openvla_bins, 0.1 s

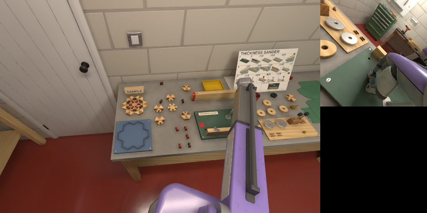R 531 70 948, 0 61 80, 27 77 -58, 0, tips 18 32 104, 19 62 105, 7 32 73, -8 29 67, -17 31 58. Base. Camera 831, 0 -60 -80

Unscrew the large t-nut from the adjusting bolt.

128 128 128 128 128 128 0 128 128 128 128 128 128 128 128 128 128 128 128 128 128 128 128 128 128
